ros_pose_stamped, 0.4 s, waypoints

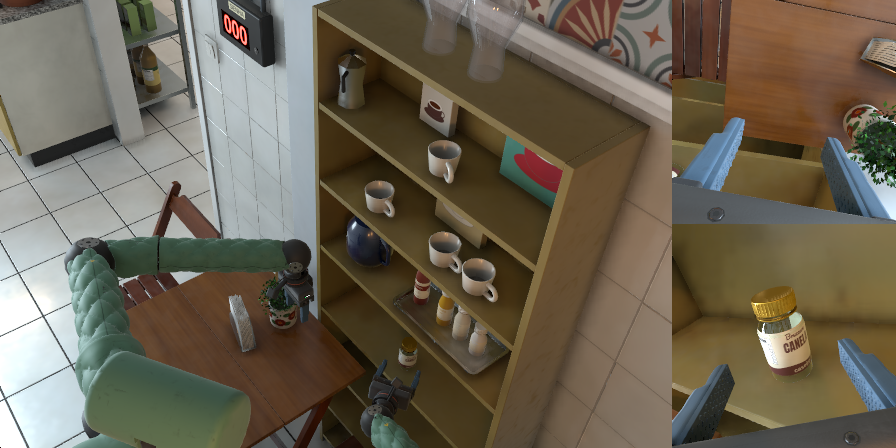R 821 297 885, 84 51 -18, 52 -86 -1, 88. L 641 545 1041, 0 0 -100, 5 100 0, 66. Camera -52 -541 2543, 45 59 -68, 80 -60 1
right_pose: {position: {x: 0.8205, y: 0.2971, z: 0.8852}, orientation: {x: -0.739, y: -0.204, z: -0.618, w: 0.174}}
right_gripper: {position: 0.0881}
left_pose: {position: {x: 0.6406, y: 0.5451, z: 1.0414}, orientation: {x: 0.026, y: 1.000, z: -0.002, w: 0.000}}
left_gripper: {position: 0.0655}

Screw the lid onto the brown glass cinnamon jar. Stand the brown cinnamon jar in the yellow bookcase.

right_pose: {position: {x: 0.7892, y: 0.2793, z: 0.8969}, orientation: {x: -0.738, y: -0.204, z: -0.619, w: 0.175}}
left_pose: {position: {x: 0.6406, y: 0.5451, z: 1.0412}, orientation: {x: 0.026, y: 1.000, z: -0.003, w: 0.000}}
